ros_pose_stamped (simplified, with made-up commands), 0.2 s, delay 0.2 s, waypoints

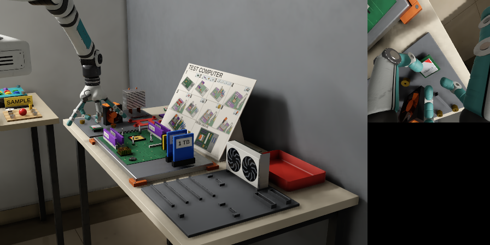R 568 436 50, 0 -1 -100, 15 99 -1, 45, tips 0 -30 132, 113 -37 129, 18 25 133, -18 25 133, -113 -36 129. Base. Camera -158 -1120 555, 58 76 -29, 80 -60 0
pose: {position: {x: 0.5677, y: 0.4360, z: 0.0497}, orientation: {x: 0.076, y: 0.997, z: -0.005, w: 0.000}}
gripper: {position: 0.0449}
thumb: {thumb_x: 0.0000, thumb_y: -0.0302, thumb_z: 0.1323}
index: {index_x: 0.1126, index_y: -0.0369, index_z: 0.1289}
middle: {middle_x: 0.0181, middle_y: 0.0248, middle_z: 0.1325}
ring: {ring_x: -0.0180, ring_y: 0.0247, ring_z: 0.1329}
little: {little_x: -0.1129, little_y: -0.0363, little_z: 0.1292}
base: {forward: 0.0000, left: 0.0000, turn_left: 0.000}

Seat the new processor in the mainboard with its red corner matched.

pose: {position: {x: 0.5686, y: 0.4357, z: 0.0348}, orientation: {x: 0.076, y: 0.997, z: -0.002, w: 0.002}}
gripper: {position: 0.0438}
thumb: {thumb_x: 0.0000, thumb_y: -0.0301, thumb_z: 0.1323}
index: {index_x: 0.1128, index_y: -0.0371, index_z: 0.1287}
middle: {middle_x: 0.0180, middle_y: 0.0245, middle_z: 0.1324}
ring: {ring_x: -0.0178, ring_y: 0.0243, ring_z: 0.1326}
little: {little_x: -0.1130, little_y: -0.0363, little_z: 0.1295}
base: {forward: 0.0005, left: -0.0003, turn_left: 0.000}
